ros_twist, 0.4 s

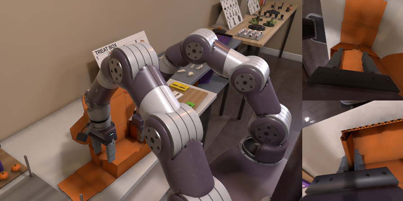R 485 -102 829, 7 1 -100, -3 100 1, 15. L 471 104 884, -6 0 -100, 100 4 -6, 59. Base. Camera -73 502 1526, 55 -64 -53, -74 -67 4

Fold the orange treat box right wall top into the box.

right_twist: {linear: {x: -0.003, y: 0.001, z: -0.027}, angular: {x: 0.00, y: -0.01, z: 0.00}}
right_gripper: {position: 0.011}
left_twist: {linear: {x: -0.002, y: 0.000, z: 0.001}, angular: {x: 0.00, y: 0.00, z: 0.00}}
left_gripper: {position: 0.060}
cmd_vel: {linear: {x: 0.000, y: 0.000}, angular: {z: 0.000}}
